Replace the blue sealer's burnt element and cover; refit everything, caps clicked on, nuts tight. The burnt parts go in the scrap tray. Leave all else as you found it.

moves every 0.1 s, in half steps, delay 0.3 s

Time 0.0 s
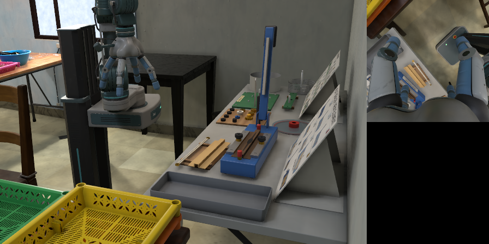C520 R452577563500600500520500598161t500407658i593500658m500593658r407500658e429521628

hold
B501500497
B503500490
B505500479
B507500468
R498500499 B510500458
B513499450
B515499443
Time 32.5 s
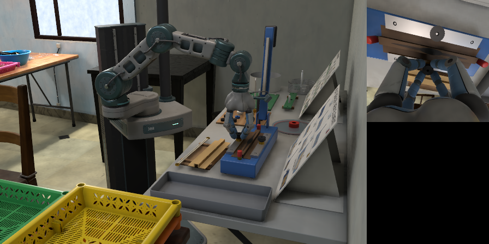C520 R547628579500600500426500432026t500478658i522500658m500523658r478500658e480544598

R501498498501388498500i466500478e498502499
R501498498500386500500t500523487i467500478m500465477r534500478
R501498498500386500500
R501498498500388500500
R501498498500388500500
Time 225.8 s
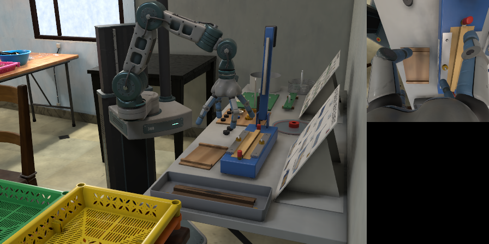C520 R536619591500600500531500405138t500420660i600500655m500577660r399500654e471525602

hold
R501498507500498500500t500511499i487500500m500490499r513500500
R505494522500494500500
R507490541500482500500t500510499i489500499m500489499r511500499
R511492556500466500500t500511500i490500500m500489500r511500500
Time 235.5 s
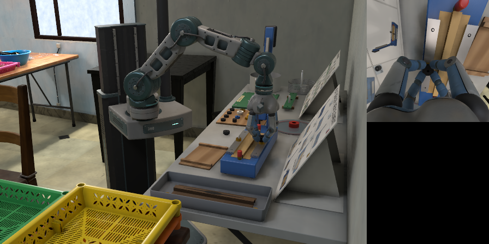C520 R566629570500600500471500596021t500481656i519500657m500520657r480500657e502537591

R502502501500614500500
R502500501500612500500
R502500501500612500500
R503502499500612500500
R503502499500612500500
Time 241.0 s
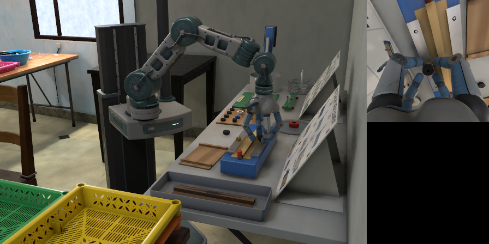C520 R566629570500600500473500596041t500470657i530500657m500530657r470500657e502538591

hold
hold
hold
Rt500503500i495500500m500495500r504500500
R501500503500504500500
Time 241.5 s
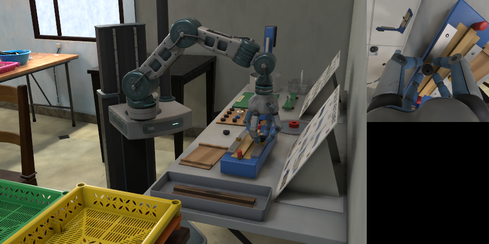C520 R566629570500600500422500563041t500470657i530500657m500530657r470500657e501539591

R502500501500508500500t500503500i495500500
R502500501500510500500t500503500i495500500m500495500r504500500
R500500500500512500500t500503500i495500500m500495500r504500500
R500500500500514500500t500503500i495500500m500495500r504500500
R500500500500518500500t500504501i501500500m500499500r504500501
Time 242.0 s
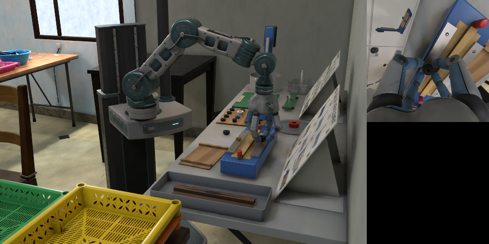C520 R566629570500600500426500567032t500474657i524500657m500525657r475500657e502539591

R500500500500530500500i501500500m500501500r504500501
R500500500498562499500t500504500r505500500
R500500500500594500500t500501500r503500500
R498500499500610500500t500509495i485500493m500485493r514500493
R498500499500612500500t500518490i471500484m500472485r526500484
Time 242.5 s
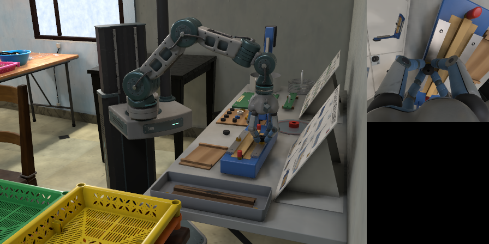C520 R566629570500600500448500585026t500479658i524500658m500523658r480500658e502538591

R497500501500614500500t500524485i463500476m500464477r535500475
R499498502500614500500t500523487i465500477e500502500
R499498502500612500500m500466478
R499498502500612500500
R499498502502612501500
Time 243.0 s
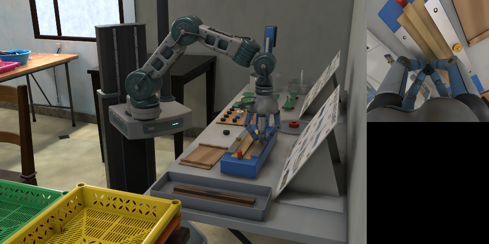C520 R566629570500600500547500588021t500481656i521500657m500520657r482500657e502537592

R501498503502612501500
R501498503500612500500
R501498503500612500500
R501498503500612500500
R503498504500614500500
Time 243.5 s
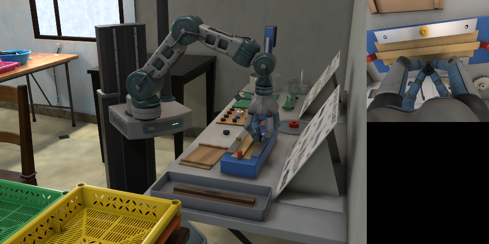C520 R566629570500600500600500505021t500481656i521500657m500520657r482500657e503536592

R503498504500614500500
R504498502500612500500e502500501
R504498502500612500500
R504498502501612498500
R504498500499612497500
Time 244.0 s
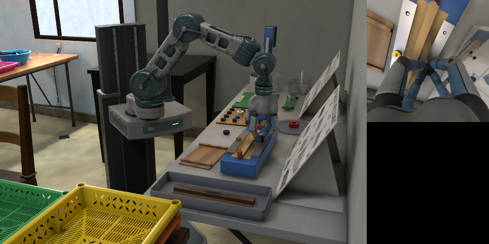C520 R565629570499600500554500416021t500481656i521500657m500520657r482500657e504535593

R504498500498612499500
R504498500500614500500
R504498500500614500500
R504498500498612499500
R504498497498612499500e500498500
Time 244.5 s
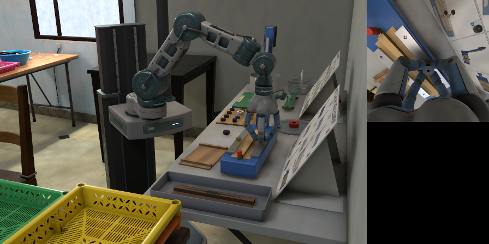C520 R565629570499600500455500411021t500481656i521500657m500520657r482500657e505533594

R504498497499614497500
R504498497499606497500
R503498499500568500500
hold
R501498498
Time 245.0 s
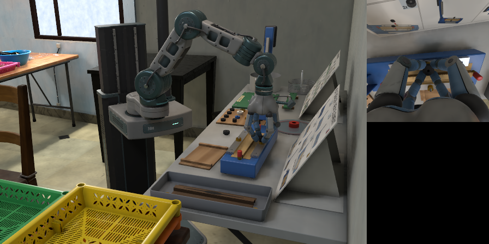C520 R566629570500600500400500492021t500481656i521500657m500520657r482500657e506532594

Ri465499478r534499476
Rt500517491i473499484m500474484r527499483
R501498498498498499500t500506498i490500496m500491496r510500496
R501498498498492499500t500499500i501500500m500501500r499500500
R501498498501476498500t500497500i503500500m500503500r497500500
R501500498501454498500t500495499i505500499m500505499r495500499
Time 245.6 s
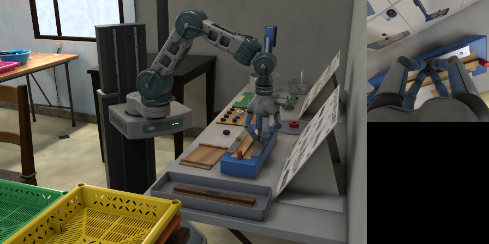C520 R566629570500600500400500502022t500480657i522500657m500521657r481500657e506532595

R501500498500424500500t500492500i508500500m500507500r490500499
R500500500500400500500i505500500m500507500r490500499
R498500499500390500500t500496501m500504500r494500500
R498500499500388500500m500501500r499500500
R500500500500388500500
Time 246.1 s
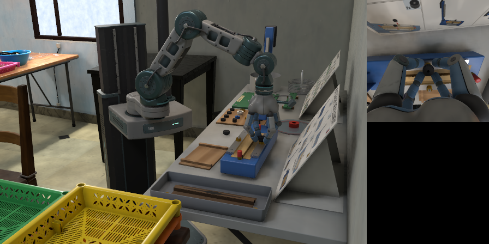C520 R566629570500600500413500451038t500472657i529500657m500529657r472500657e505533594

R500500500500388500500
R500500500500388500500e494510495
R500500500500386500500
R498500499500386500500
R500500500500388500500
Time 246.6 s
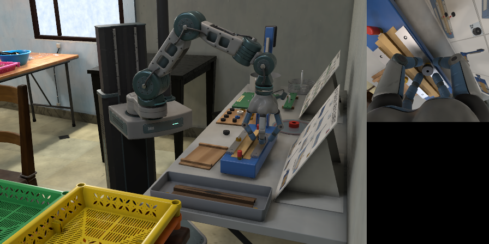C520 R566629570500600500498500400040t500471657i529500657m500530657r470500657e504534593

R500500500500388500500
R500500500500388500500
R500500500500388500500
R500500500500388500500
R500500500500388500500
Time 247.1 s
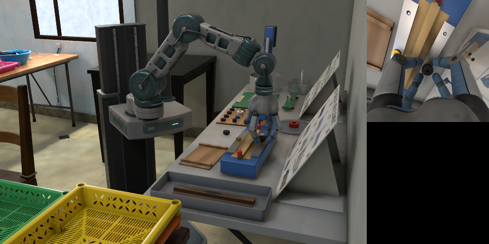C520 R566629570500600500585500448040t500471657i529500657m500530657r471500657e503535592

R500498500500386500500
R502498501500386500500e497510496
R500500500500388500500
R497502501500388500500
R499500502498388499500
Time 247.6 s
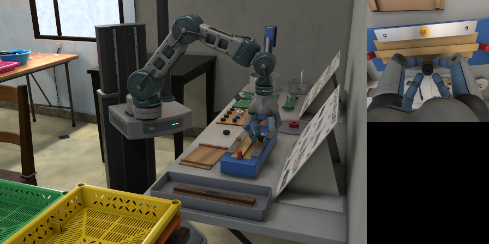C520 R566629570500600500588500548040t500471657i529500657m500530657r471500657e503537592

R500500500498388499500
R501500498500388500500
R500500500500388500500
R500500500500386500500
R500498500500386500500
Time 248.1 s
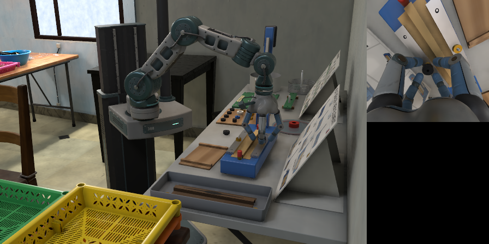C520 R566629570500600500503500600040t500471657i529500657m500530657r471500657e502538591

R500500500500396500500e494508499
R500500500500434500500
hold
hold
hold
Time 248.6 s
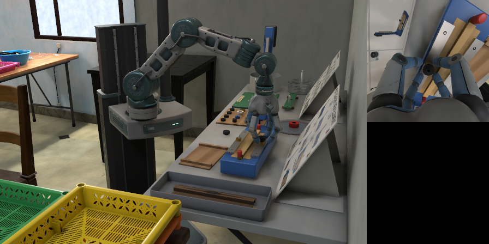C520 R566629570500600500423500564040t500471657i529500657m500530657r471500657e502539591

Rt500505500i496500500m500496500r504500500
R500500500500504500500
R500500500500508500500t500505500i496500500
R500500500500510500500t500505500i496500500m500496500r504500500
R500500500500510500500t500505500i496500500m500496500
R500500500500514500500t500505500i496500500m500496500r504500500
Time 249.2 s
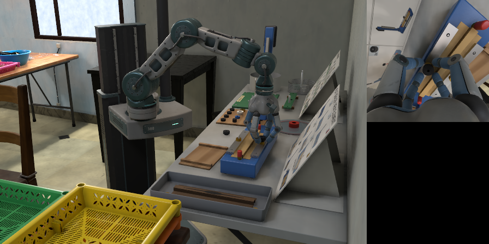C520 R566629570500600500424500565033t500475657i526500657m500527657r474500657e502539591

R500500500500520500500t500499500i499500500m500496500r504500500
R500500500500530500500t500499500i501500500m500501500
R497500501500560500500r504500501
R498500499500592500500
R498500499500610500500t500505498i494500498m500494498r505500498
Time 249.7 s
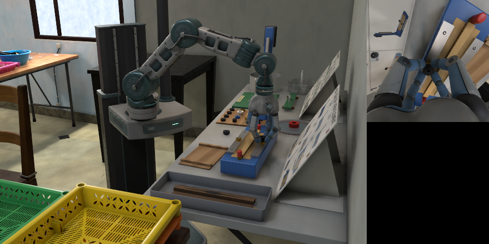C520 R566629570500600500434500575026t500478658i524500658m500523658r478500657e502539591

R500500500500614500500t500514493i480500490m500480490r519500489
R500500500500614500500t500522487i468500481m500468481r531500479
R500498500500612500500t500524486i466500478m500467479r534500476e500500500
R499498502500612500500r533500477
R499498502500612500500
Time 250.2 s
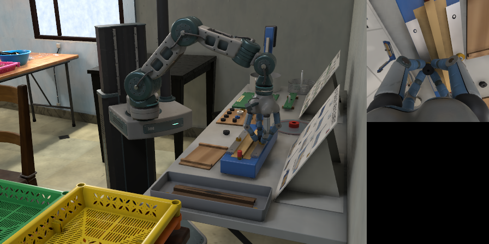C520 R566629570500600500516500599022t500480657i522500657m500521656r481500657e502537591

R499498502500612500500
R499498502500612500500
R501498503502614501500
R501498503502614501500
R501498503500612500500
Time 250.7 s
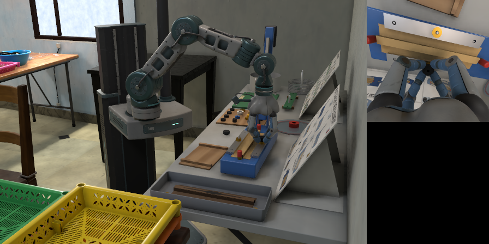C520 R566629570500600500593500536021t500480656i521500656m500520656r482500657e503536592

R501498503500612500500e500500500
R502498501500612500500
R504498502500612500500
R504498502500614500500
R504498502501612498500
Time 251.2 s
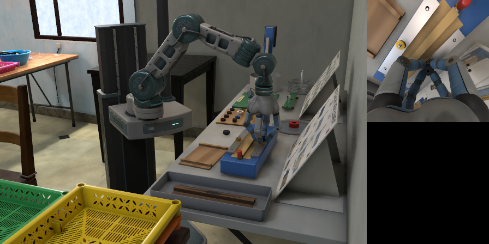C520 R566630570500600500578500437021t500480656i521500656m500520656r482500657e503536592

R504498502499612497500
R504498502498612499500
R504498500500612500500
R504498500500614500500
R504498500498614499500e499500502
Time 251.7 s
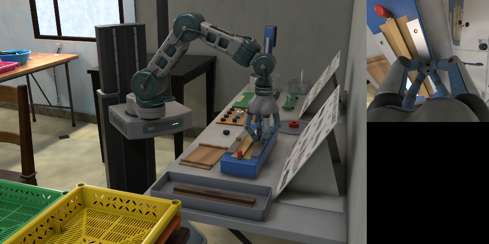C520 R566630570500600500485500401021t500480656i521500656m500520656r481500657e505534593

R503498499498612499500
R503498499499612497500
R503498499501606498500
R503498499500568500500
hold
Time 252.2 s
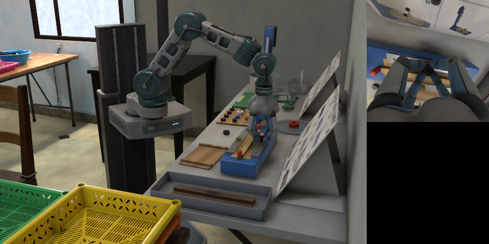C520 R566630570500600500407500463021t500480656i521500656m500520656r482500657e505533594

Rt500522487i467499479m499468479r533499476
hold
Rt500517492i474499486m499475486r526499484
R501498498501496498500t500506498i491500496m500491496r509500496
R501498498501490498500t500499500i501500500m500501500r499500500
R501498498498476499500t500497500i503500500m500503500r497500500
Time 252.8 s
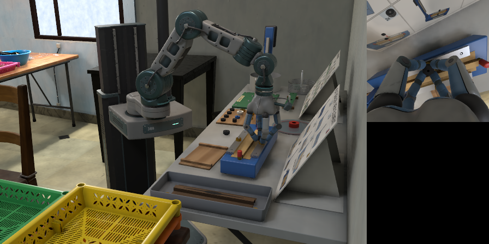C520 R566630570499600500400499502021t500480656i521500656m500520656r482500657e506533594

R501500498498456499500t500495500i505500500m500505500r496500500
R501500498500426500500t500493500i507500500m500507500r491500500
R501500498500400500500i505500500m500507500r492500500
R500500500500390500500m500504500r495500500
R499500502500388500500i501500501m500501501
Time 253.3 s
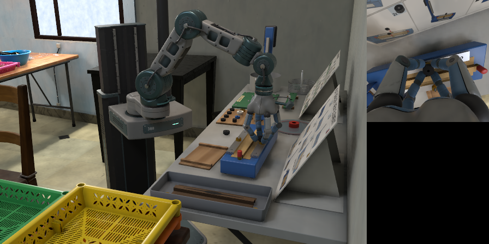C520 R566629570500600500402500478030t500476657i525500657m500525656r477500657e505533594

R498500499500388500500
R500500500500386500500
R500500500500386500500
R500500500500388500500t500499501e494510493
R498500499500388500500
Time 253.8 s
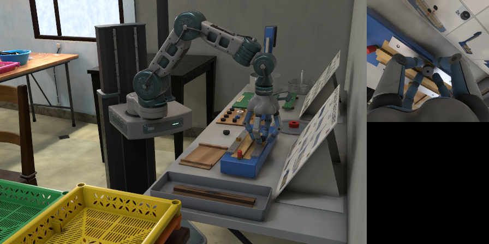C520 R566629570500600500467500405040t500471657i530500658m500529657r471500657e505534593

R498498499500388500500
R502500501500388500500
R502500501500386500500
R498500499500386500500
R498500499500388500500
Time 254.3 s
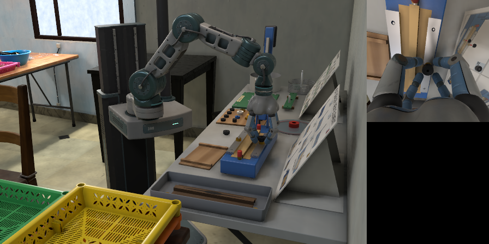C520 R566629570500600500565500424040t500470658i530500658m500529658r471500657e503535592

R500500500500388500500
R502500501500388500500
R500500500500388500500
R500500500500388500500e495510497
R500500500498388499500
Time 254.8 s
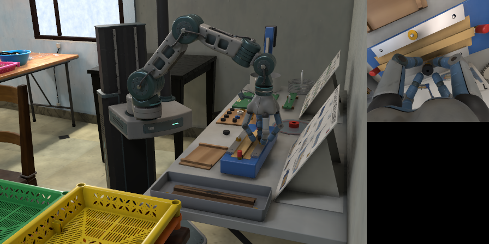C520 R566629570500600500598500519040t500470658i530500658m500529658r471500657e503536592

R500500500498388499500
R500500500500386500500
R500500500500386500500
R500498500500388500500
R500498500500388500500
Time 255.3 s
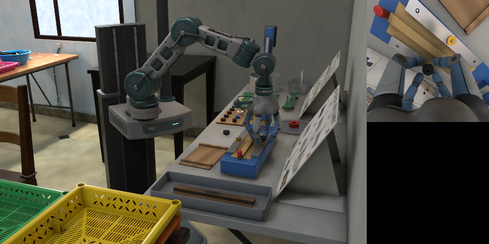C520 R566630570500600500534500594040t500470658i530500658m500529658r471500657e502538591

R500500500500388500500
R500500500498394499500
R499500502498434499500
R500500500500476500500
hold
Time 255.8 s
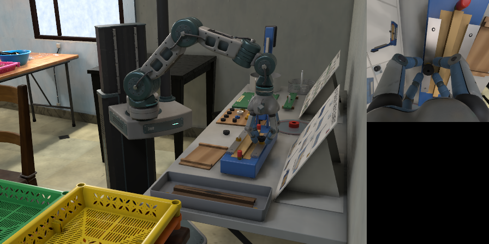C520 R566629570500600500436500577040t500470658i530500658m500529658r471500657e502539591

hold
R499500502500502500500t500506500i494500500m500495500r504500500
R498500499500504500500
R498500499500508500500t500506500i494500500m500495500r504500500
R500500500500510500500t500506500i494500500m500495500r505500500
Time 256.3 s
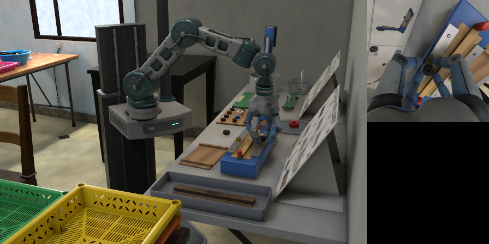C520 R566629570500600500422500563040t500470658i529500658m500529658r471500657e502539591

R500500500500512500500t500506500i494500500m500495500
R500498500500514500500t500506499i494500499m500495500r504500500
R500500500500518500500t500501499i499500499m500500499r505500500
R500500500500528500500t500507497i491500496m500491496r507500497e496506498
R500500500500562500500t500516492i477500488m500477488r520500489
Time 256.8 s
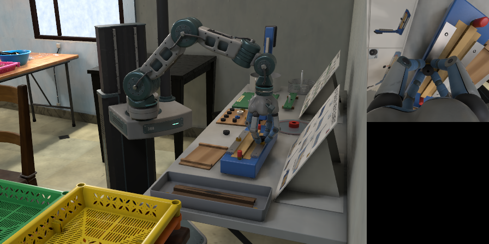C520 R566629570500600500428500569025t500479659i522500658m500523658r477500657e502539591

R500500500500594500500t500520489i470500483m500472484r525500485
R500498500500610500500t500520489i471500482m500471483r526500484
R500498500500612500500t500521488i468500480m500468481r528500483
R502498501500612500500t500523487i465500477m500466478r531500480
R502498501500614500500t500524485i464500475m500464476r532500478
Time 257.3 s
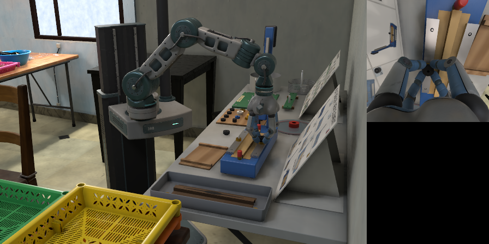C520 R566630570500600500474500597021t500481657i520500658m500521657r480500657e502539591

R502498501500614500500
R502498501500612500500
R502498501498612499500e499500502
R502498501498612499500
R503496499500614500500
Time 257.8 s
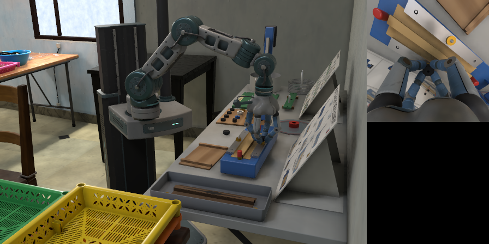C520 R566630570500600500571500571021t500482657i520500657m500521657r480500656e503537591

R504496500500614500500
R503496499500612500500
R503496499498612499500
R504496497498614499500
R504496497500614500500
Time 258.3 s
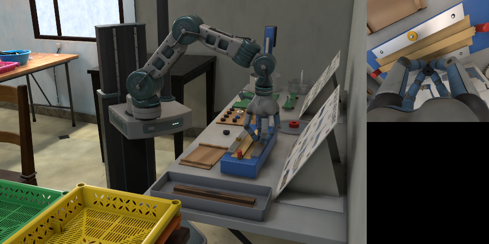C520 R566630570500600500597500475021t500481657i520500657m500521657r480500656e503536592

R504496497501614498500
R504496497498612499500e499500502
R502496496498612499500
R502496496500614500500
R502496496500614500500
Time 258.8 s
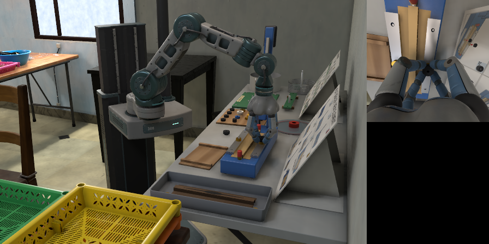C520 R566630570500600500527500404021t500481657i520500657m500521657r480500656e504535593

R501496498498614499500
R501496498498614499500t500523487i464500476m501464476r533500478
R499496497500614500500t500521488i467500479m501467479r530500481
R499496497500614500500t500522488i466500478m501466478r531500480
R499496497500608500500t500523487i464500476m501464476r533500478
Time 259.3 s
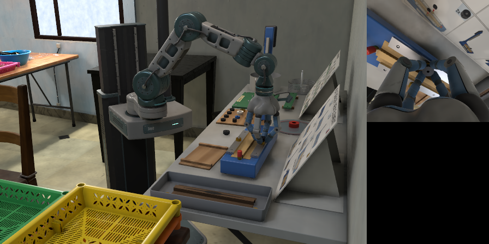C520 R566630570500600500431500428021t500482657i520500657m500521657r480500656e505533594

R498496499500570500500m501464476
R500496500500528500500m501464476
hold
hold
hold
